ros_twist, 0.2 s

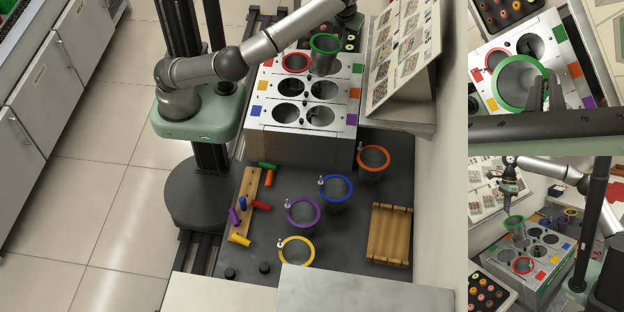R -65 563 411, -31 0 -95, 34 93 -11, 7. Base. Camera 1207 606 1501, -56 -21 -80, -21 97 -11

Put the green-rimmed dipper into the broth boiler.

twist: {linear: {x: -0.236, y: 0.004, z: 0.010}, angular: {x: 0.33, y: 0.23, z: 0.83}}
gripper: {position: 0.000}
cmd_vel: {linear: {x: 0.000, y: 0.000}, angular: {z: 0.00}}
